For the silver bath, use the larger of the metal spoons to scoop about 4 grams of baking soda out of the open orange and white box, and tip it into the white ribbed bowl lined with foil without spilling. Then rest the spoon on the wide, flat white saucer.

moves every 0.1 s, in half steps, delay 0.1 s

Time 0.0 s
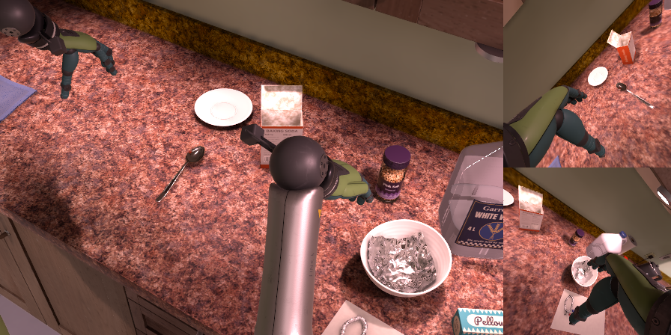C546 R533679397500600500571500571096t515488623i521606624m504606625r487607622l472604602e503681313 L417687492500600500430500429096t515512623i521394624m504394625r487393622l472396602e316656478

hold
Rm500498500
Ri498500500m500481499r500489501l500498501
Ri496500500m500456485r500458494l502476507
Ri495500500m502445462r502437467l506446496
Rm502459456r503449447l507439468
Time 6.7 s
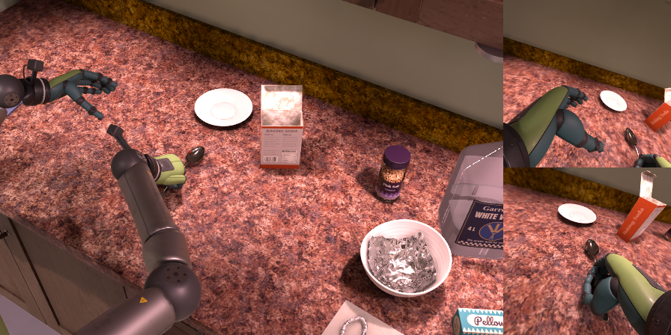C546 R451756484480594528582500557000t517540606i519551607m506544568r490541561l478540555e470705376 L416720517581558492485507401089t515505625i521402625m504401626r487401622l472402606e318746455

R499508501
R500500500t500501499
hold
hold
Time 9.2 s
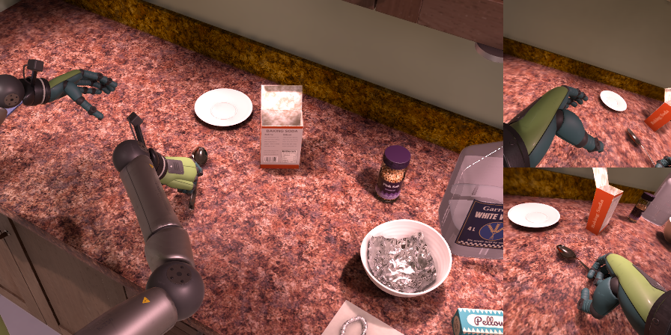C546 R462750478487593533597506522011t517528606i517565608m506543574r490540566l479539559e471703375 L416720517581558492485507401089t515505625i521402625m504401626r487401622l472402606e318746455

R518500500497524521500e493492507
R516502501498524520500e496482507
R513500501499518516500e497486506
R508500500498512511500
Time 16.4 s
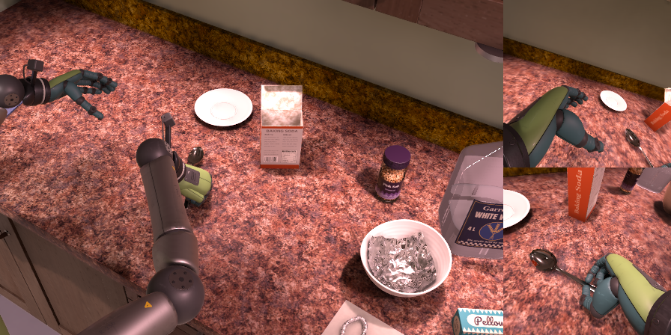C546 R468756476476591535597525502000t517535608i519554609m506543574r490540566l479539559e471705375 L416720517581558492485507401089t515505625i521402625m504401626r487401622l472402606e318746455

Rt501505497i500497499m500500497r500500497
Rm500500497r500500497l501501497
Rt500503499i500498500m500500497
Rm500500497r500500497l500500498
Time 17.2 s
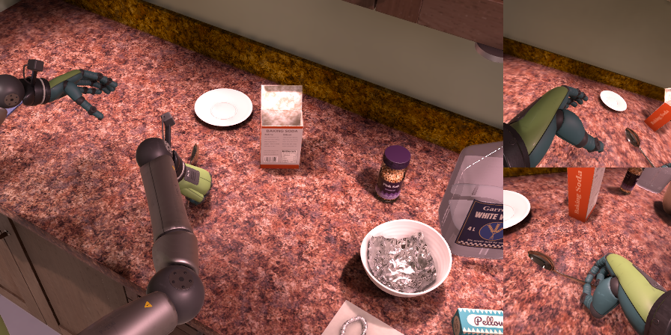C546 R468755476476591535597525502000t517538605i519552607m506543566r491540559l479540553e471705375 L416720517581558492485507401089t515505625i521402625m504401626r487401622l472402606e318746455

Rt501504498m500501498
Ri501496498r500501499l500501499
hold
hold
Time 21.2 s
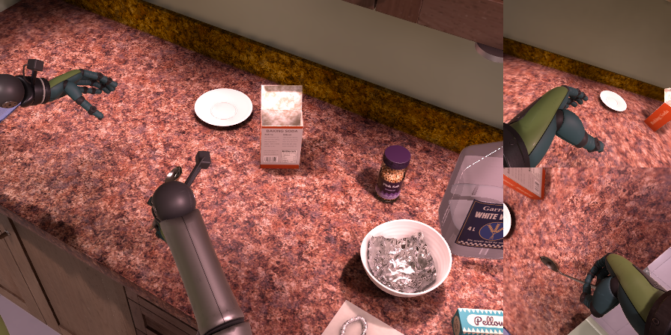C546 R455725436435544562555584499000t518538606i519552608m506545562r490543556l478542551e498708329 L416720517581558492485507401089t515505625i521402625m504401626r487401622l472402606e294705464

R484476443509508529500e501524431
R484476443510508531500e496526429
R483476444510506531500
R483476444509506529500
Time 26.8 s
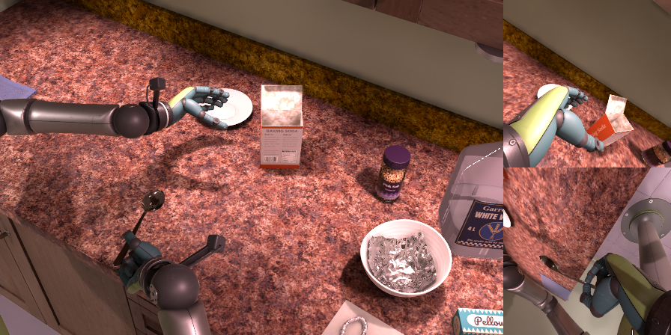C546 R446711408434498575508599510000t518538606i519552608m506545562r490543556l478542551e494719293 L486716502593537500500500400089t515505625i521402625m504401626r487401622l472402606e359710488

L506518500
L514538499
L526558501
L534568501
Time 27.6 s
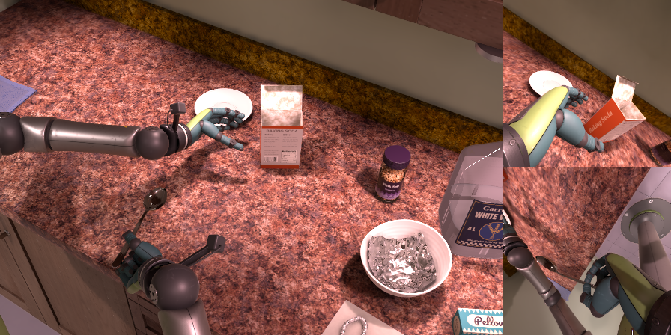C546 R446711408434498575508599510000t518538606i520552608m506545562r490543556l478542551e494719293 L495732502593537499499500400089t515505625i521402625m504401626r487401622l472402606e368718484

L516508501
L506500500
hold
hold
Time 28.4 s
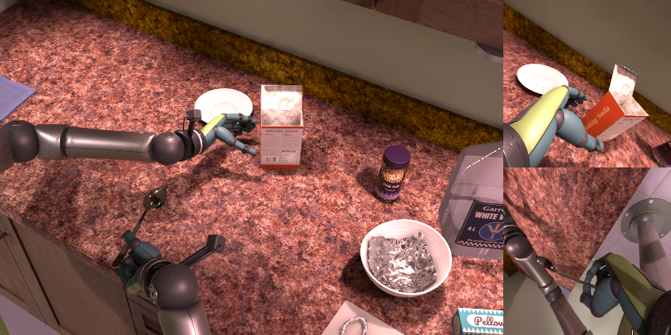C546 R446711408434498575508599510000t518538606i520552608m506545562r490543556l478542551e494719293 L504738503593537499499500400089t515505625i521402625m504401626r487401622l472402606e375721481

L543502501e542494489
L541502499
L538498499
L531500498
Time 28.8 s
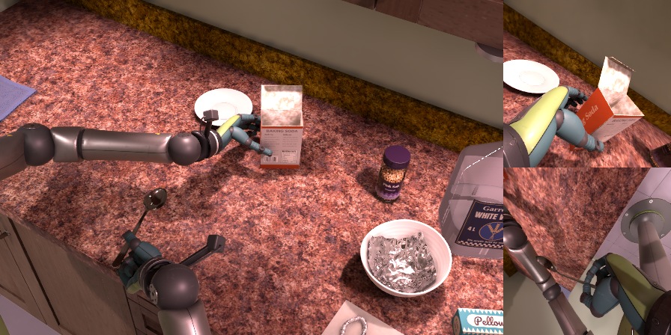C546 R446711408434498575508599510000t518538606i520552608m506545562r490543556l478542551e494719293 L512738504593537499499500400089t515505625i521402625m504401626r487401622l472402606e384721479

L518498500
L506500500
hold
hold
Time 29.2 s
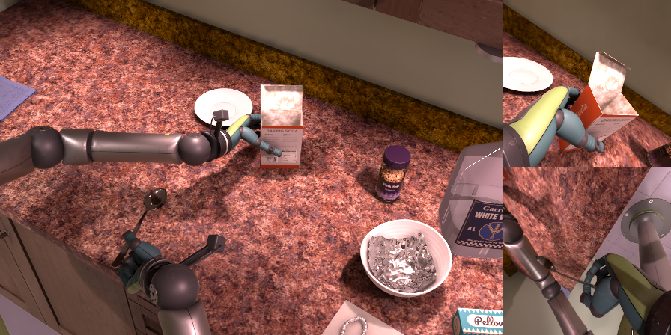C546 R446711408434498575508599510000t518538606i520552608m506545562r490543556l478542551e494719293 L518738503593537499499500400089t515506625i521402625m504401626r487401622l472402606e389721477

Lt500495500i500505500m500504500r500505500l500505502
hold
Li500504500m500504500r500505500l500505502
Lt500496500i500504500m500505500r500505500l500506501
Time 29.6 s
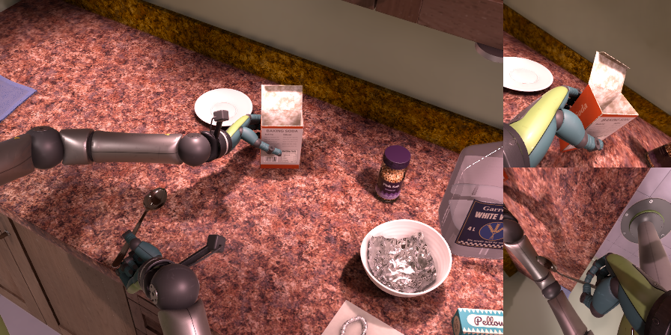C546 R446711408434498575508599510000t518538606i520552608m506545562r490543556l478542551e494719293 L518738503593537499499500400082t515502625i521406626m504404626r488405621l473408608e389721477

Lt500496500i500505500r500505500l499505501
Lt500496500m500505500r500505500l499503500
Lt500496500i500504500m500505500r500505500l499499499
Lt500496500i500505500m500505500r500505500l499497498
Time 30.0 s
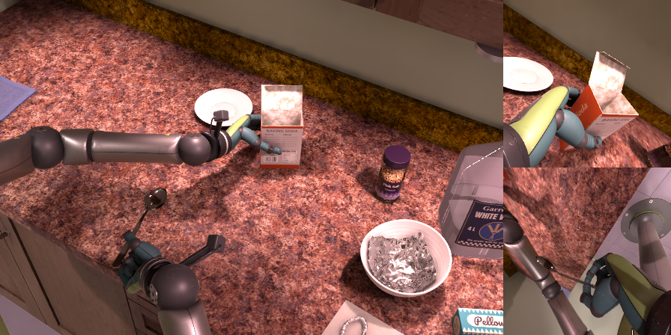C546 R446711408434498575508599510000t518538606i520552608m506545562r490543556l478542551e494719293 L518738503593537499499500400072t515497625i521411625m504409626r488410621l473417611e389721477

Lt500496500m500505500r500505500l499496498
Lt500496500i500505500m500505500r500505500l499493498
Lt500501500i500505500m500505500r500505500l499492498
Li500505500m500505500r500505500
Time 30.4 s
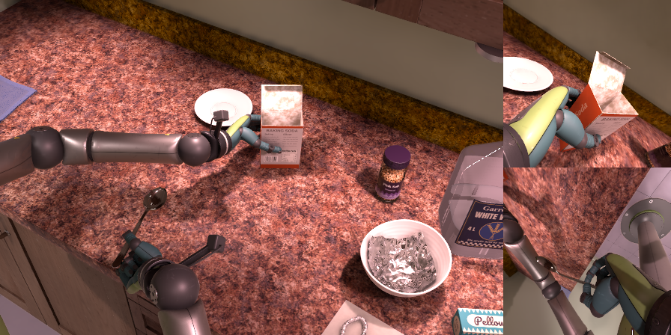C546 R446711408434498575508599510000t518538606i520552608m506545562r490543556l478542551e494719293 L518738503593537499499500400063t515493625i521416625m504416626r488417621l473417611e389721477

Li500505500m500505500r500505500
Li500505500m500505500r500505500
Li500505500m500505500r500505500
Li500505500m500506500r500505500
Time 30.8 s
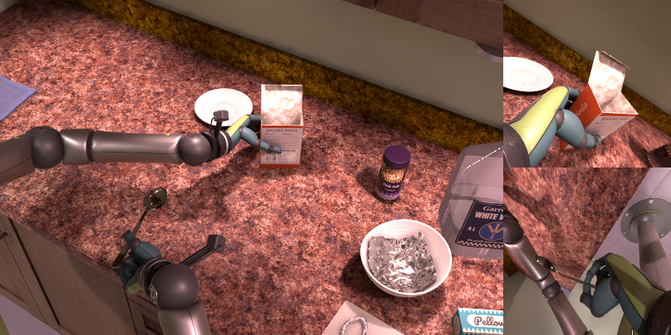C546 R446711408434498575508599510000t518538606i520552608m506545562r490543556l478542551e494719293 L518738503593537499499500400058t515495625i521422626m504422626r488422622l472410609e389721477

Li500505500m500506500r500505500
Li500500499m500502500r500499500
Lt500490500i500503499m500501499r500501500
Lt501479499i500507498m500503498r500502500
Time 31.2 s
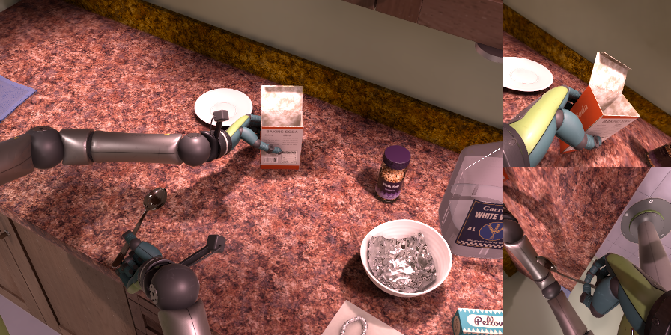C546 R446711408434498575508599510000t518538606i520552608m506545562r490543556l478542551e494719293 L518738503593537499499500400056t515497624i521426625m504427626r488426622l472410609e389721477

Lt501473498i500512498m500506498r500503499l500501500
Lt501476498r500504499
Lt501476497i499514497m500509498
Ll500502500
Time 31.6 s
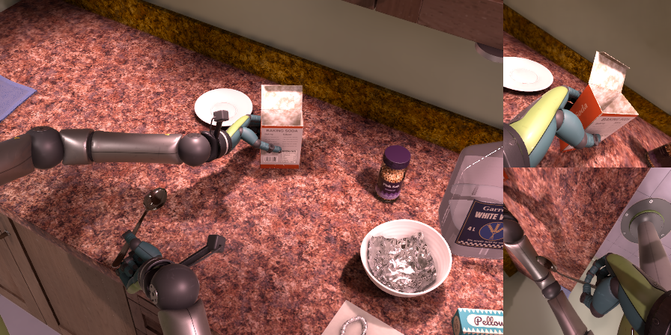C546 R446711408434498575508599510000t518538606i520552608m506545562r490543556l478542551e494719293 L518738503593537499499500400051t515492625i521427625m504426625r487426622l473411609e389721477

Lm500508498
hold
Ll500502500
hold
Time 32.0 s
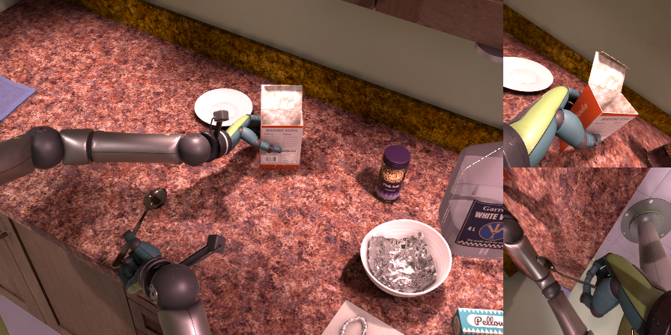C546 R446711408434498575508599510000t518538606i520552608m506545562r490543556l478542551e494719293 L518738503593537499499500400051t515493624i521427625m504427625r487427621l473413609e389721477

hold
Ll500502500
hold
hold
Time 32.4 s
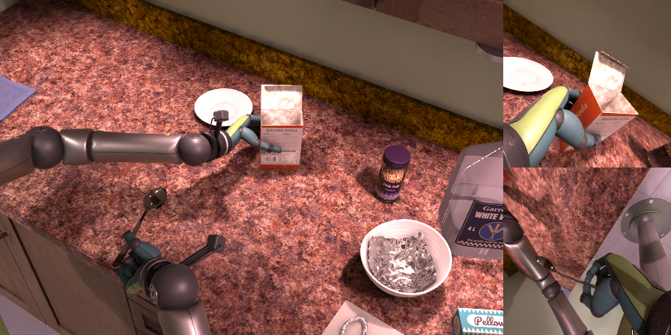C546 R446711408434498575508599510000t518538606i520552608m506545562r490543556l478542551e494719293 L518738503593537499499500400051t515493624i521427625m504427625r487427621l473415609e389721477

hold
Lt500476497l500502500
hold
hold
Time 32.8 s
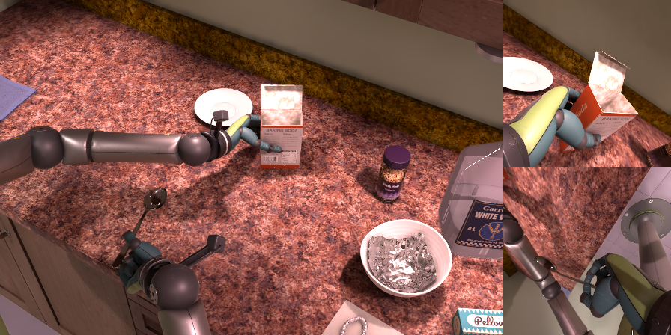C546 R446711408434498575508599510000t518538606i520552608m506545562r490543556l478542551e494719293 L518738503593537499499500400051t515493624i521427625m504427625r487427621l473416609e389721477

L500482500
L500462500l500502500
L499448499501504501500
L497450497506508505500e492468517
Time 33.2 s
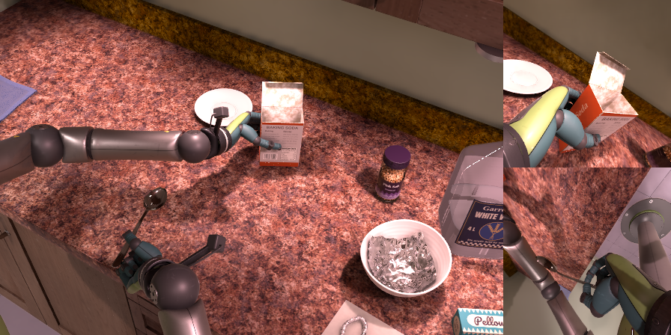C546 R446711408434498575508599510000t518538606i520552608m506545562r490543556l478542551e494719293 L518734503593538500499500400051t515493624i520427625m504427625r487427621l473419609e389719477

L494460497512512508500e487466521
L490472496516516509500t500476498l500502500e481470521
L488482495518520510500
L488488495520520510500
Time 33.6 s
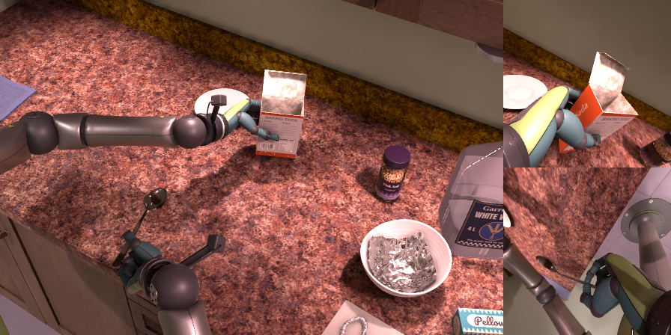C546 R446711408434498575508599510000t518538606i520552608m506545562r490543556l478542551e494719293 L517726503590543495491508401051t515493624i520427625m504427625r487427621l473420609e386713481

Rt502510495 L491490495520520510500
L491490495519520512500l500502500
L488488495519520512500
L488490495519522512500
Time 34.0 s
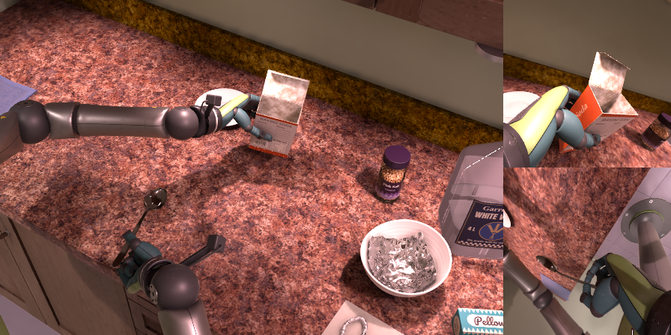C546 R446711408434498575508599510000t518538606i520552608m506545562r490543556l478542551e494719293 L514725501585551489475520405051t514493624i520427625m504427625r487427621l473422609e382708485

L488490495519522512500
L490490493519520512500
L490490493519520512500e489460512
L490490493519520512500e491456510
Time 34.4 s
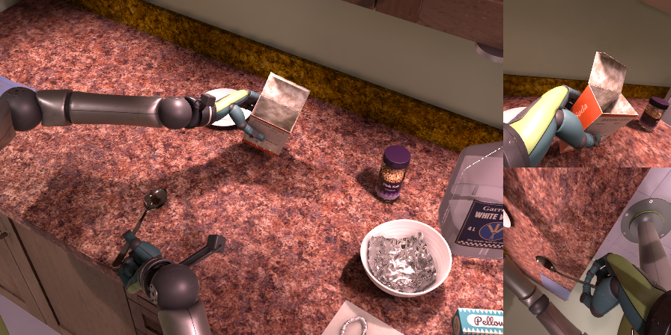C546 R446711408434498575508599510000t518538606i520552608m506545562r490543556l478542551e494719293 L511723500578561484459530414051t514493624i520427625m504427625r487427621l473423609e379701487

L490490493520520510500l500501500e492456509
L491490492520520510500
L491490492519520512500
L490490493521520513500
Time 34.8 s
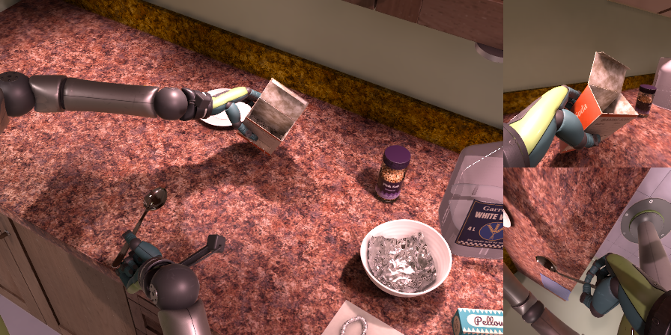C546 R446711408434498575508599510000t518538606i520552608m506545562r490543556l478542551e494719293 L509721498570569482444538427051t514493624i520427625m504427625r487427621l473424609e377692489

L490490493521520513500
L490490493519520512500l500501500
L491490492519520512500
L491490492519520512500
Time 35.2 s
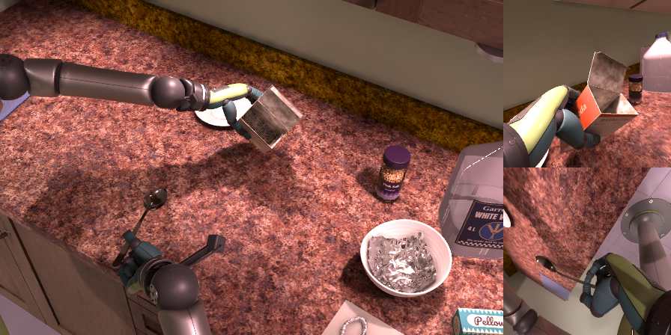C546 R446711408434498575508599510000t518538606i520552608m506545562r490543556l478542551e494719293 L507720497561578483430542442051t514493624i520427625m504427625r487427621l473424609e376681490

L490490491519522512500
L488492492521520513500
L490490493519518512500e515430481
L491490495519518512500e507466490
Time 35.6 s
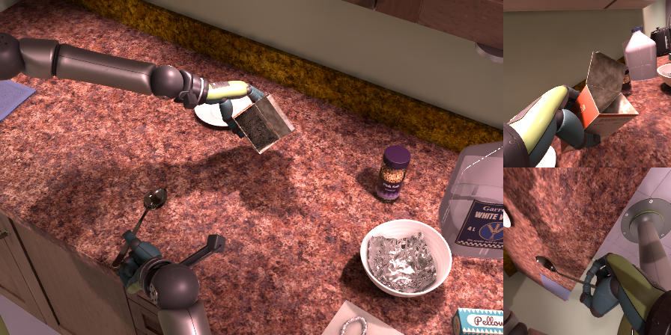C546 R446711408434498575508599510000t518538606i520552608m506545562r490543556l478542551e494719293 L504718496551585486419542460051t515493624i520427625m504427625r487427621l473425609e378666487

L491490492519520512500
L490492491519522512500
L488492492520520510500
L490490491520520510500
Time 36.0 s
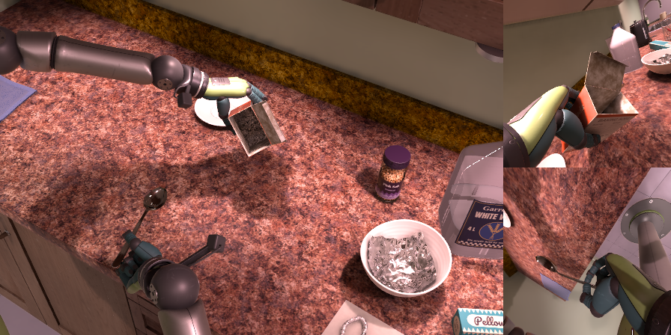C546 R446711408434498575508599510000t518538606i520552608m506545562r490543556l478542551e494719293 L502717494542590492411539478051t515493624i520427625m504427625r487427621l473425609e378665487

L490492491519520512500
L490492491521522513500
L491490492522522512500
R500500500 L490490491520520510500
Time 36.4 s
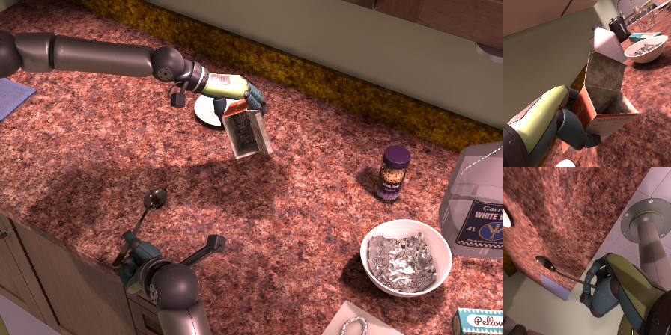C546 R446711408434498575508599510000t518538606i520552608m506545562r490543556l478542551e494719293 L499715493533594500406533497051t515493624i520427625m504427625r487427621l473425609e377667488

R505504515501504501500 L488492492519520512500
R512512535506508503500 L490492491519520512500
R518516549510512504500 L491492492519520512500
R520518556510514504500 L490492491519520512500
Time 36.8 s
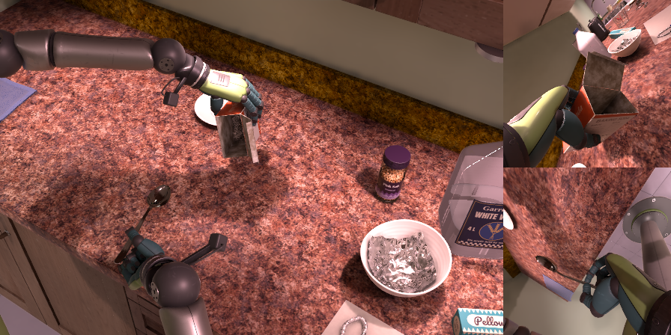C546 R448712412437496577507599511000t518538606i520552608m506545562r490543556l478542551e494721295 L497714491526596509404524517051t515493624i520427625m504427625r487427621l473425609e378666487

R519520560510514504500 L490492491520520510500e508482494
R519520560512516505500 L490492491522520512500
R522520560512516505500 L490492491521520513500
R520520558510516504500 L490492491519518512500
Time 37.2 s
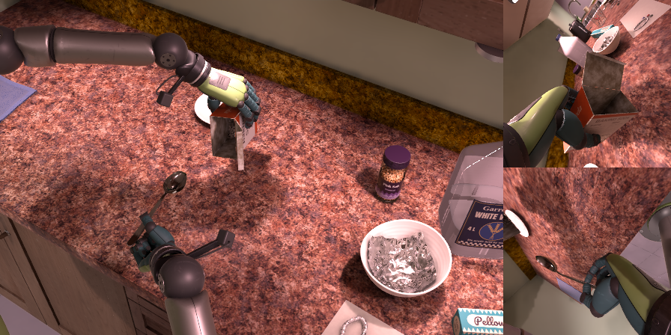C546 R452716424445487583505598519000t518538606i520552608m506545562r490543556l478542551e492727302 L494712490520596521407512534051t515493624i520427625m504427625r487427621l473425609e379663486

R517516550509514502500 L493494493516516509500
R513514539507510504500 L494496495512512505500
R510508522504506504500 L497498497506506503500
R503502508501504501500 L499498499
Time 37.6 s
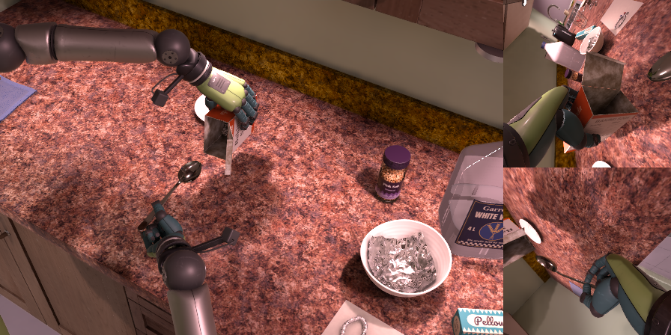C546 R456720435453480586505597525000t518538606i520552608m506545562r490543556l478542551e489733309 L493711489516594529411501545051t515493624i520427625m504427625r487427621l473425609e381662485

hold
hold
hold
hold
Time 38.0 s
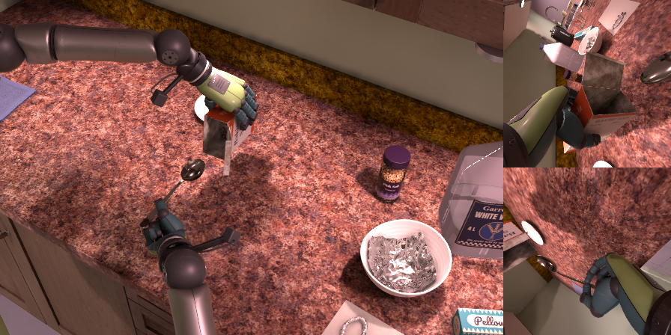C546 R457720436455479587504597525000t518538606i520552608m506545562r490543556l478542551e488733310 L492711489516594530411500546051t515493624i520427625m504427625r487427621l473425609e381661485

hold
hold
hold
hold
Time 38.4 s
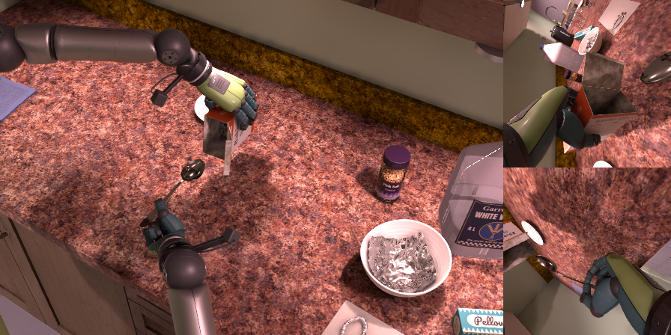C546 R457720436455480587505597525000t518538606i520552608m506545562r490543556l478542551e488733310 L492711489516594530411500546051t515493624i520427625m504427625r487427621l473425609e381661485

hold
hold
hold
hold
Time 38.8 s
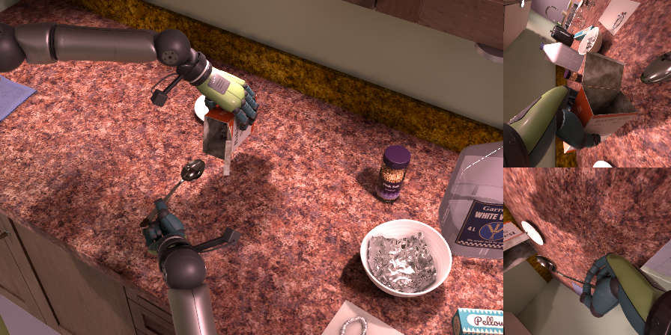C546 R457720436455480587505597525000t518538606i520552608m506545562r490543556l478542551e488733310 L492711489516594530411500546051t515493624i520427625m504427625r487427621l473425609e381661485

hold
hold
hold
hold
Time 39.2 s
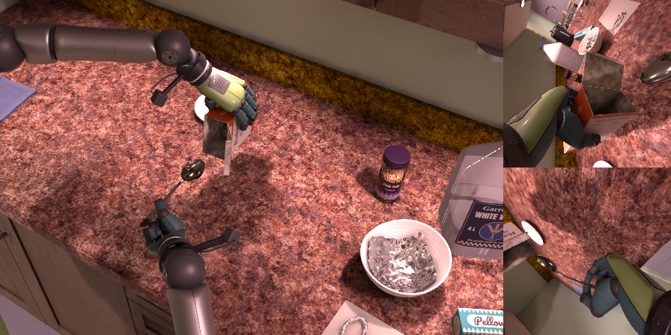C546 R457720436455480587505597525000t518538606i520552608m506545562r490543556l478542551e488733310 L492711489516594530411500546051t515493624i520427625m504427625r487427621l473425609e381661485

hold
R506494508496498502500 L497496497507500498500
R514488515490498505500 L495492493512500495500
R518482522486498506500 L494488489516500491500
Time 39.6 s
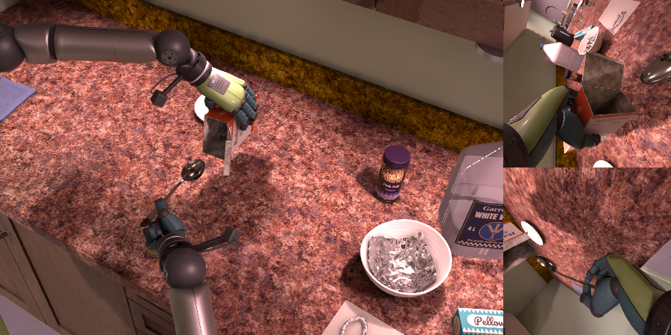C546 R457720437455480587504597524000t518538606i520552608m506545562r490543556l478542551e489733311 L492711488516594532411500546051t515493624i520427625m504427625r487427621l473425609e380661485

R520478526482496508500 L492486488519500488500
R523476529482496508500 L492486488521500489500
R524478533482496508500e517460544 L492486488521502489500e483476495
R526484540485496508500 L495490490515502492500e487480496
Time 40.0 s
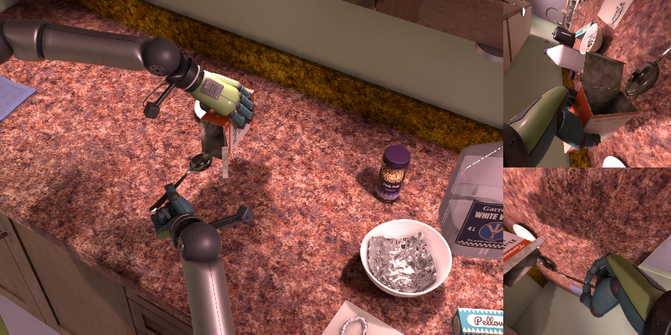C546 R462715442453488588498599512000t518538606i520552608m506545562r490543556l478542551e492726319 L491708487523587544411500546051t515493624i520427625m504427625r487427621l473425609e376657485

R526490545486498506500 L497492495510500495500
R525496550489500506500
R524498548493500505500 L500498497501500499500t499476497i501513498m500506499l500501500
R519500541496500502500
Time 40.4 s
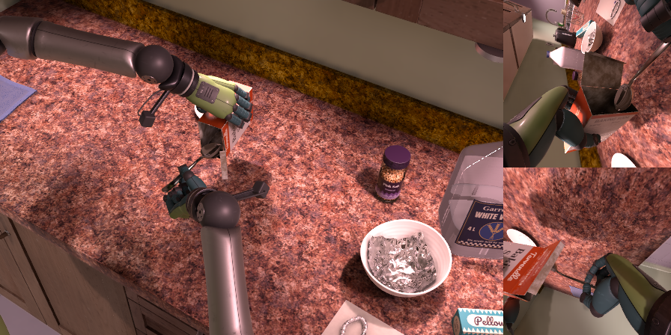C546 R468713452452495588492600502000t518538606i520552608m506545562r490543556l478542551e493720330 L490706485527582550411500546051t515493624i520427625m504427625r487427621l473425609e374654485

R517500534497500500500
R516498530499502501500
R513496528
R510496525
